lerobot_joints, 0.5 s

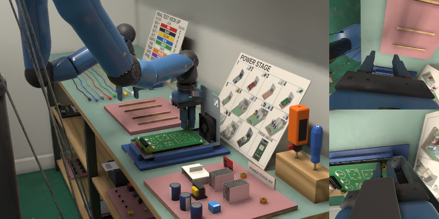R joints -33 29 60 0 -88 -62, 520 67 64, 0 0 -100, 100 9 0, 16. L joints 7 -8 122 0 -113 -97, 368 252 137, 0 0 -100, 100 0 0, 50. Torso joints 729. Base. Camera -138 -1462 704, 33 88 -33, 93 -36 -3
{"right_j1.pos": -32.8, "right_j2.pos": 28.8, "right_j3.pos": 59.7, "right_j4.pos": -0.1, "right_j5.pos": -88.4, "right_j6.pos": -62.3, "right_grip.pos": 17, "left_j1.pos": 7.1, "left_j2.pos": -8.3, "left_j3.pos": 121.5, "left_j4.pos": -0.1, "left_j5.pos": -113.3, "left_j6.pos": -97.1, "left_grip.pos": 53, "t1.pos": 729.0, "forward.pos": 0.0, "left.pos": 0.0, "turn_left.pos": 0.0}

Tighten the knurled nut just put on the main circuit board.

{"right_j1.pos": -32.7, "right_j2.pos": 28.8, "right_j3.pos": 59.6, "right_j4.pos": 0.2, "right_j5.pos": -88.3, "right_j6.pos": 4.8, "right_grip.pos": 9, "left_j1.pos": 7.1, "left_j2.pos": -8.3, "left_j3.pos": 121.5, "left_j4.pos": -0.1, "left_j5.pos": -113.3, "left_j6.pos": -97.0, "left_grip.pos": 53, "t1.pos": 728.9, "forward.pos": 0.1, "left.pos": -0.1, "turn_left.pos": 0.0}
